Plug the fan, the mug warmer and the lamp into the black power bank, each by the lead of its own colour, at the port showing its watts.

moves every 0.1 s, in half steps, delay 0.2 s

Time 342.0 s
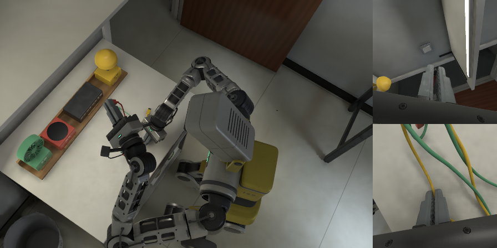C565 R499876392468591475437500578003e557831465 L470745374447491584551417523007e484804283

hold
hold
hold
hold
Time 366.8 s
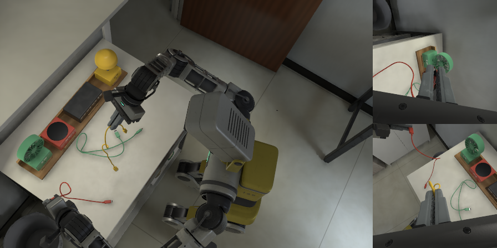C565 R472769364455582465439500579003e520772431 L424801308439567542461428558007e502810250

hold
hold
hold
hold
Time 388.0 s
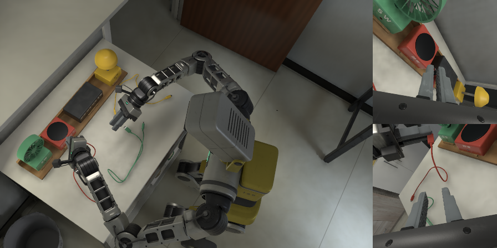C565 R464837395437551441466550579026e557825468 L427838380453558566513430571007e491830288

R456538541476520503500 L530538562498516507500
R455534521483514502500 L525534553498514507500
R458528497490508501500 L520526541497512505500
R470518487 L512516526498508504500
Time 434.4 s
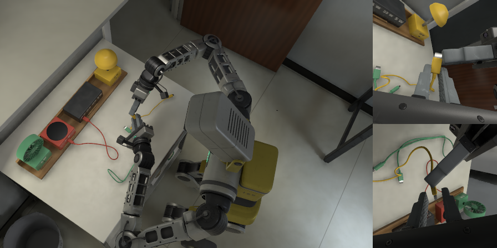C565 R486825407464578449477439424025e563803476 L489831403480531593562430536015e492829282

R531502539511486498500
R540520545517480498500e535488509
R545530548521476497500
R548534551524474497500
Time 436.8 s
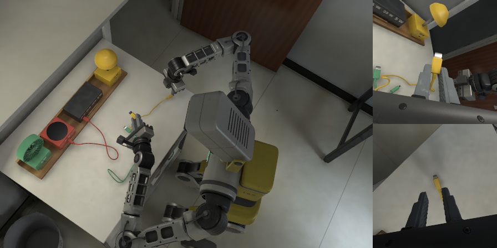C565 R526863453497600505552506415025e593801480 L489831403480531593562430537015e492829282

R512532505497488508500
R514538507494488508500 L500500500
R510534505495492507500
R505530503498494504500
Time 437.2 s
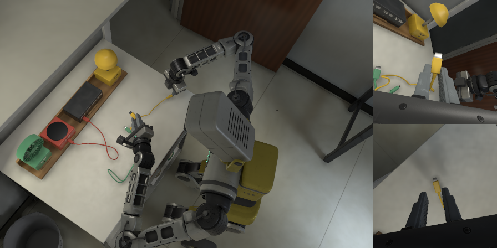C565 R527867454493600503557507418025e598799479 L489831403480531593562430536015e492829282

R503526500
R500524500
R498522501
R498514501
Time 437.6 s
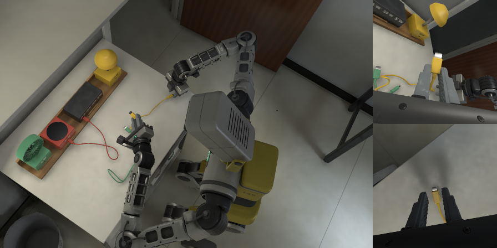C565 R529874455491600501559507420025e598800479 L489831403480531593562430537015e492829282

hold
hold
R500500500500500500475
hold
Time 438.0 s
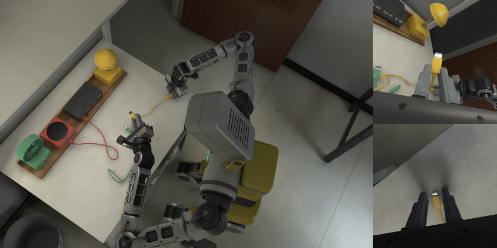C565 R528876455491600501559507420025e598800479 L489831403480531593562430537015e492829282

hold
hold
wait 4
R500472500 L486498493494496500500
R500444500 L471496485489490499500
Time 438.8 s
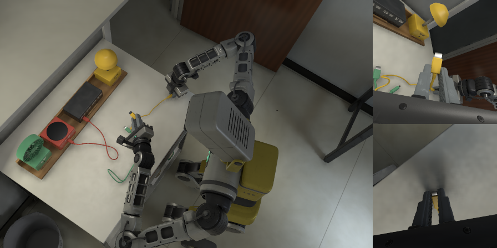C565 R528876455491600501559507420011e598800479 L489831403480531593562430537015e492829282

R500434500 L463494479485486498500
R497436500498496501500 L456492477482486497500
R487432498499488508500 L452492476480486499500
R476428494501480513500 L454492474479484497500
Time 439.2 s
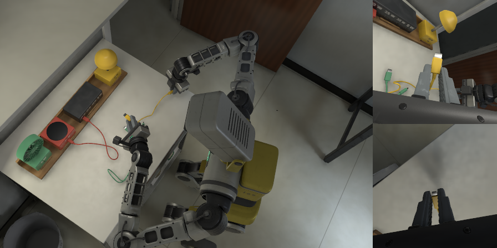C565 R528865455490600501560507420011e600798479 L482830400473539588558433547015e490825281

R469426492503474516500 L455492473479484497500
R465424493503470519500 L454492474480484499500
R464422492502468520500 L454494474480484499500
R464422492500468518500 L455492476479484497500
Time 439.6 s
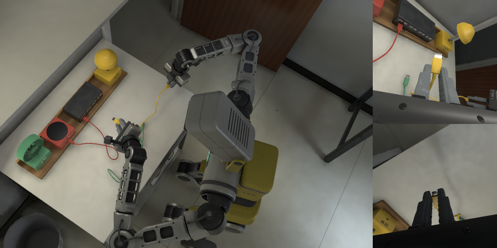C565 R522847453478598500573516433011e602796479 L471828393464554576549442565015e487815281

R464422492502468520500 L455492476479484497500
R464422492502470520500 L455492473480484499500
R465422491502470520500 L457494469480484499500
R464426489502468520500 L458496467479484497500
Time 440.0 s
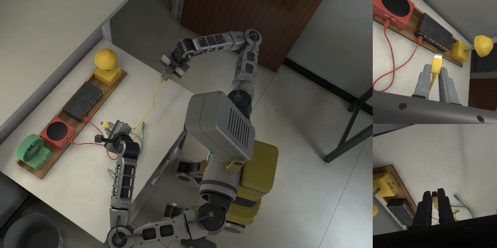C565 R515832452466594495582527450011e600795479 L462827389457564563541451577015e485809283

R461440486502468520500 L463500463479484497500
R459456480502468520500 L466502458477484498500
R454478474502470520500 L466504452479484500500
R450498470502470520500e477502501 L469506450480484499500e499490496
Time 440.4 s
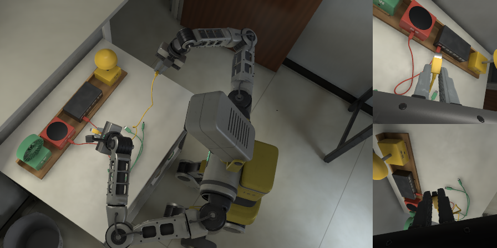C565 R506816448454587485587541474011e594796480 L452827380451575545529466589015e484802285

R447518464502468520500 L473510444479484497500e501484492
R446530460500468521500 L476514439479484497500e502482487
R445540458502470520500e472514501 L476514439480484499500
R443540457503470521500e467508499 L477512440479484497500
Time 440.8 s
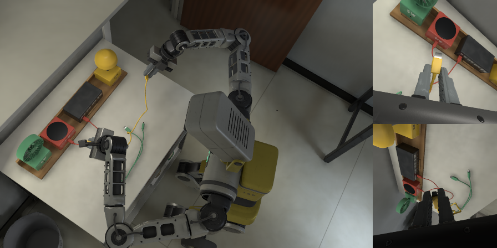C565 R494819441446580474584555495011e587798480 L446829368448581526517480596015e484799283

R443538457503468521500e463518498 L477512440479484497500
R446538460502470520500 L480514443482486497500
R456534464500474516500 L483510454486488499500
R465526472501480513500 L488506465489490499500
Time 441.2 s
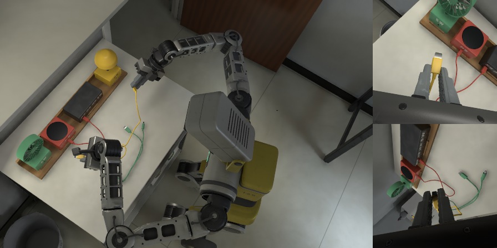C565 R483826433442573463575565513011e581801480 L442831356447584510507493599015e485797281

R481514485499490508500 L494502481
hold
R500500500500500500500
hold
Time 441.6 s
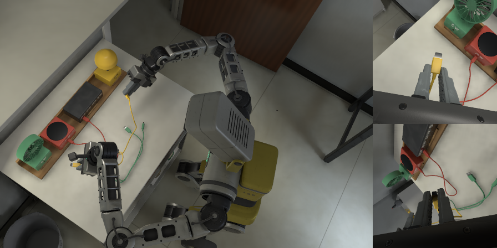C565 R477831428441568457567571521011e575805479 L440832350447585501501499600015e485796280

R500500500
hold
hold
B500500493
B500500479
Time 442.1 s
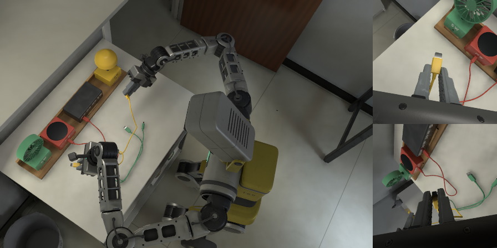C565 R477831428442569457567571521011e575805479 L440832350447585502501499600015e485796280

R501500502 B500500464
R503500503 L500500503 B500500451
L500500503 B500500441
R501500502 B500500434
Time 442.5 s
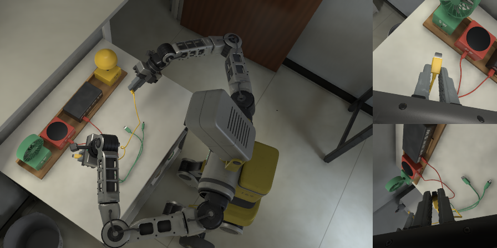C565 R484831436438569461569571516011e583805479 L440832361448585506509499600015e481796285

L501500502 B500500429
B500500428
B500500430
R500500500 B500500436
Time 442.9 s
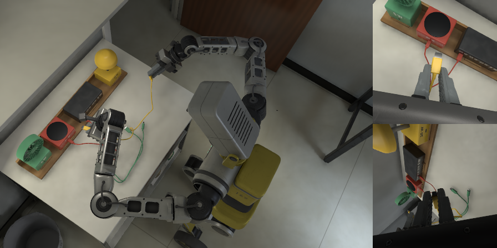C565 R504831454432569475571571502011e609805477 L446832391450585516529499596015e471796307

B500500445
B500500456
L499500498 B500500468
R499500498 B500500483
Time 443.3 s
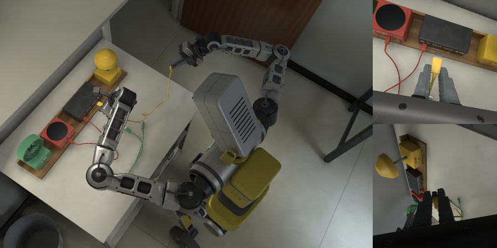C565 R526831468428568489569571488011e637805468 L457832417454585526548499588015e464796334

R496500498 L497500497
hold
hold
hold
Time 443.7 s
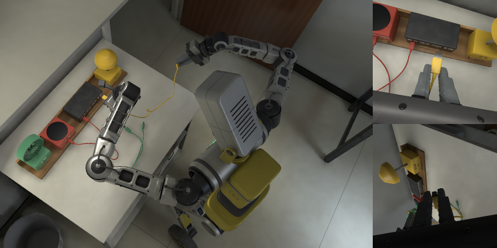C565 R529831470428569491569571486011e640805466 L459832420455585527550499586015e464796337

hold
hold
R500524500 L498534501
R500548500 L495566504
R500564500 L487576509498500501500
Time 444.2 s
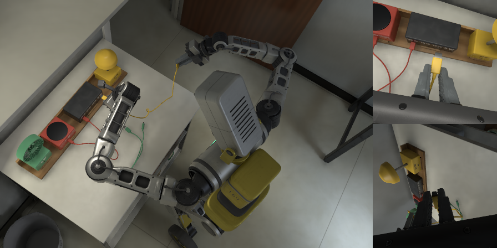C565 R530833470428569491569571486011e640806466 L459835421455585527550499586015e464797337

R500568500 L479568513
R500560500 L476558515
R500544500 L475548517
R500524500 L485526510
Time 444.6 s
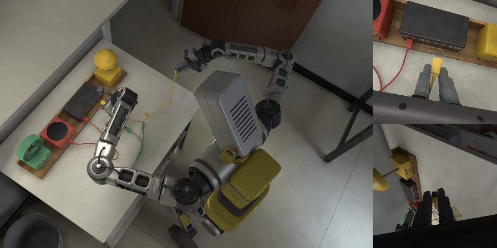C565 R529847470428569491569571486011e641809465 L455850423455585526550500587015e464804338

R500508500
hold
hold
hold
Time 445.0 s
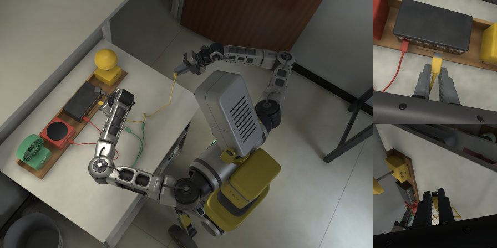C565 R529850470428569491569571486011e641810465 L453854425455585527550500586015e465805339

hold
L498526504
R500500500 L497552508
L495566510
L495562510500500500500
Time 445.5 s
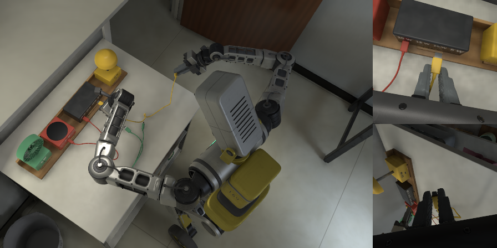C565 R529850470428569491569571486011e641810465 L452857425455585526550500586015e465808340

L492548509
L488530511
L484516512
L482508510
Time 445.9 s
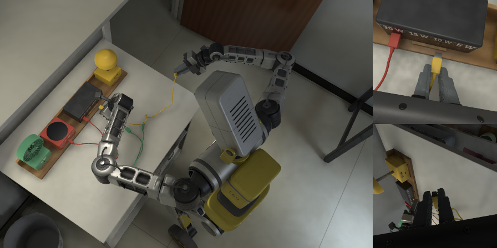C565 R529850470428569491569571486011e641810465 L451869427455585526550500587015e467812342

L490502506
hold
hold
hold
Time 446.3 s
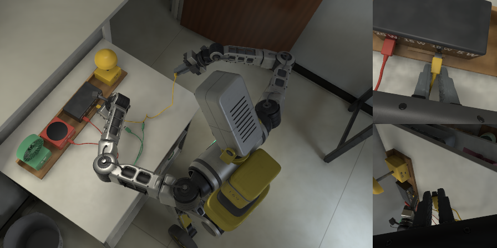C565 R529850470428569491569571486011e641810465 L448871429455585526550500586015e468813343

L498500501
L494500502
L491500505
L490498506
L490500506
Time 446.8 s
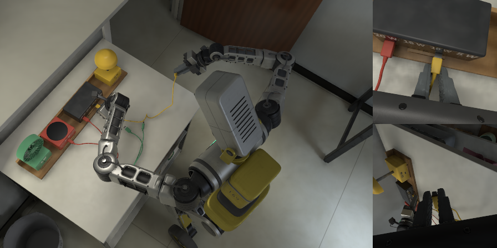C565 R529850470428569491569571486011e641810465 L447871430455585526550500587015e468813344

L491500505
hold
hold
L488500505
L484500509
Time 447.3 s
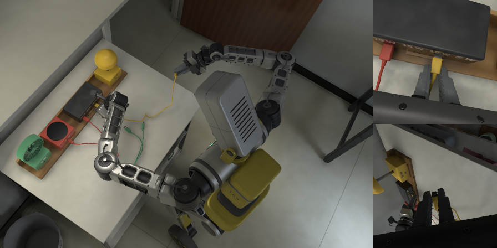C565 R530850470428569491569571486011e641810465 L446871430455585526550500586015e468813345

L484500509
L487500506
hold
hold
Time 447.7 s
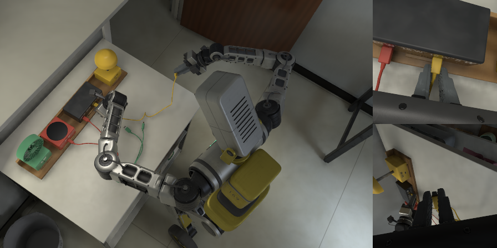C565 R530850470428569491569571486011e641810465 L445871431455586526550500587015e468813345

hold
L493500504
L497500500
L502500499
hold
L502500499
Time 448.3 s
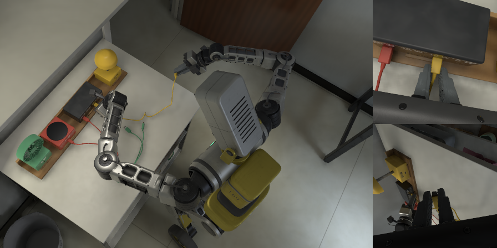C565 R529850470428569491569571486011e641810465 L445871431455585526550500586015e468813345

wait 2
L502500499499500498514
L502500499499500498508
L502500499500500500500
hold
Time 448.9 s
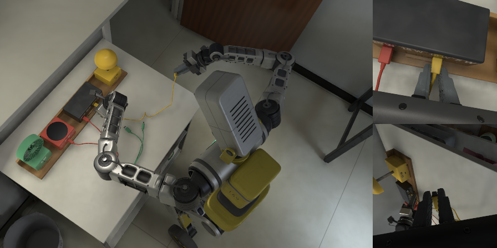C565 R529850470428569491569571486011e641810465 L446871431455585526550500586029e468813345

hold
hold
R495496497497498503500 L505490496
R483488493492494509500 L515472490
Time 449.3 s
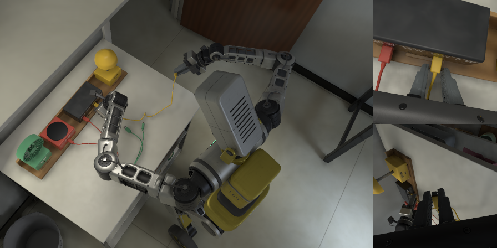C565 R529850470428569491569571486011e641810465 L446871431455585526550500586023e468813345

R475482490488492516500 L522458489
R470478487485492519500 L524454487
R467474486482492521500 L524458487502500499500
R466474485483490523500 L525460489503498495500
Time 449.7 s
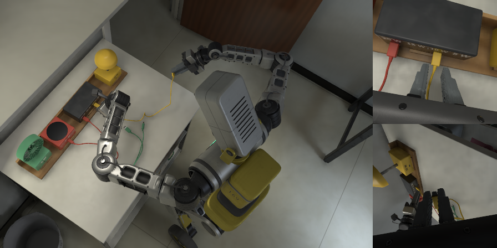C565 R525846468422560482562576483011e639812466 L450863428455585527550500586023e466809342

R467474486483490523500 L530462495508496488500
R467474486483490523500 L534460499514496480500
R467474486482490521500 L538460501519494473500
R468474488482492521500 L540458500522494470500
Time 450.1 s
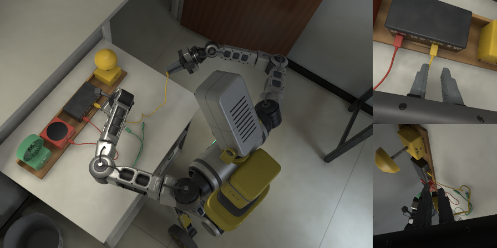C565 R518841465416545470552582477011e635816466 L455855427460587530549493587023e465807340

R468472488482492521500 L541458501522494470500
R468472485483490523500 L541458501520494472500
R470476484483490523500 L540458503522494470500
R471478482482492521500 L542456503522494470500
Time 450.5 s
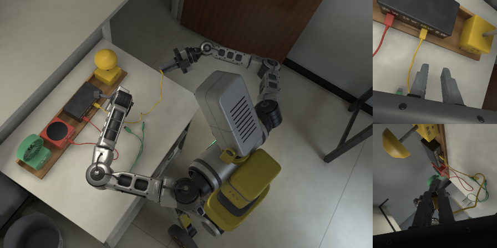C565 R510834462412523458538587468011e627826464 L465845427479587544539466586023e463806332

R473478481482492521500e467530489 L545454503522494470500
R474480480483490523500e464532486 L546450505520494472500
R476484476484490522500 L549444505520494472500
R478484474482490521500 L555440508522494470500
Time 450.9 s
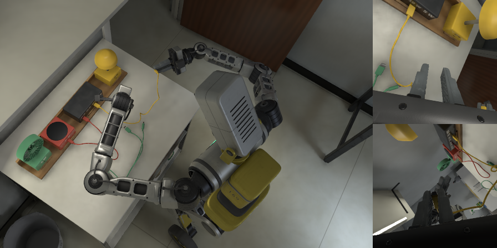C565 R504830458414502450526587459011e620833462 L475834427496582557525445580023e463807327

R479484473482490521500 L559436510523494472500
R479484473482490521500 L562436510523494472500
R480486475482492521500 L560438511520494472500
R480486475483492520500 L555446518519494473500
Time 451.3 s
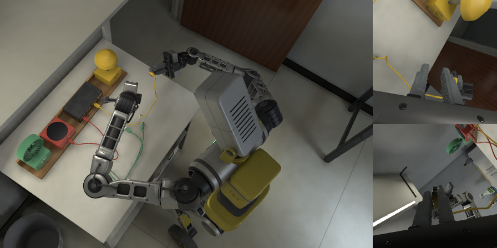C565 R499826452419481444516584448011e611841457 L488821429509570570507429570023e462807326

R483488478485492519500 L546466526515496481500
R486490483488494516500 L530498535509498489500
R489494488492496509500 L516512531
hold
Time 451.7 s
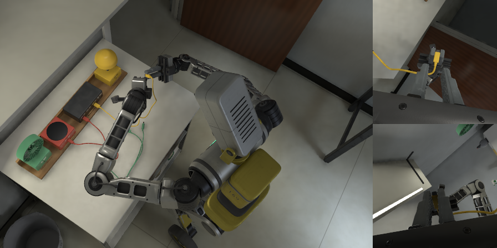C565 R496824447426463443507579440011e603847451 L497814434517560578494422562023e463809330

hold
R500500500500500500500
R500500500 L500502500
hold
hold
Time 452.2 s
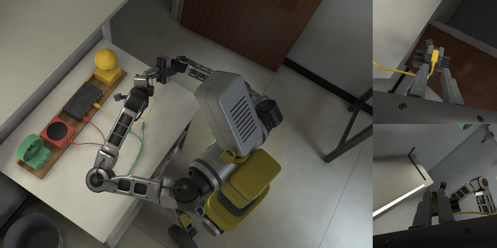C565 R495823446427461443506579438011e602848450 L498815436517560578494422562023e464809332

hold
L502512514
L505524527
L505526530
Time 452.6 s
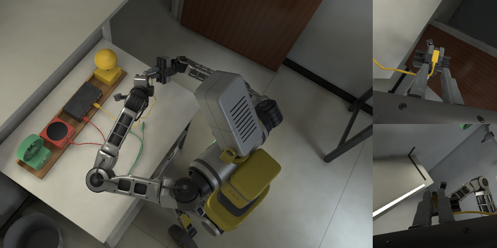C565 R495823446427461443506579439011e602848450 L498816437517560578494421562023e464810333

L504518526502500499500
L504516520
L505516517
L502508511
